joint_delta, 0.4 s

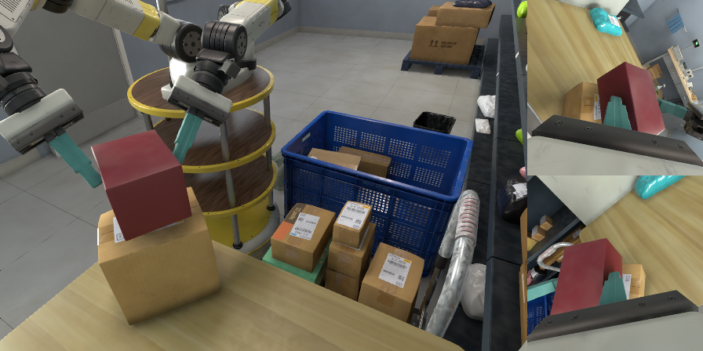R joints 105 47 60 71 -10 55 -43, 408 -761 1031, 62 3 -78, -27 -93 -25, 0. L joints -37 77 58 52 -54 31 37, 479 -638 1024, 7 -79 -61, -67 -49 56, 0. Camera 894 -1003 1343, -43 70 -57, 86 50 -4

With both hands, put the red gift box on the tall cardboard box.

R500531503514487476491500 L492534499488501473480501
